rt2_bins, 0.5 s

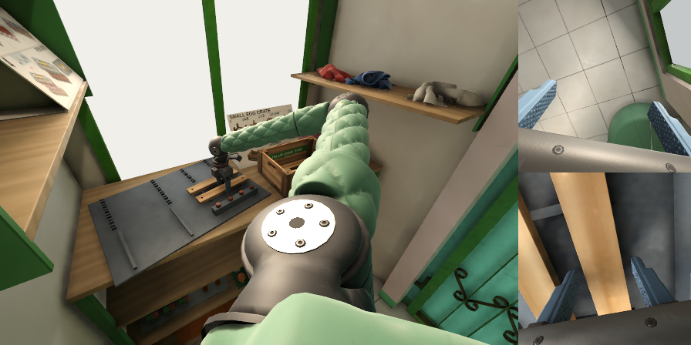R 490 -794 36, 0 0 -100, -87 50 0, 62. L 457 466 51, 6 17 -98, 25 -96 -15, 110. Base. Head -72 34. Camera 84 -86 661, 26 -79 -56, -95 -31 0

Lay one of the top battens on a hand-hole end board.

0 128 128 123 128 128 128 111 128 128 128 128 128 128 0 128 128 128 128 128
